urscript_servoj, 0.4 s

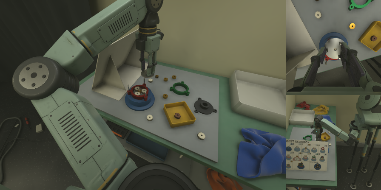R joints -71 111 66 94 66 110 -4, 665 146 180, 1 0 -100, -48 -88 0, 39. Torso joints 576. Base. Head 18 45. Camera 233 25 458, 67 22 -71, 31 -95 0
servoj([-1.2311, 1.9408, 1.1573, 1.6491, 1.1439, 1.9160, -0.0692])
rq_move(172)
set_torso([0.576])
set_base([0.000, 0.000, 0.0000])
set_head([0.3145, 0.7858])

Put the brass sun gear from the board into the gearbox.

servoj([-1.3919, 1.8977, 1.1770, 1.8197, 1.1402, 1.8490, 0.0964])
rq_move(190)
set_head([0.3134, 0.7857])
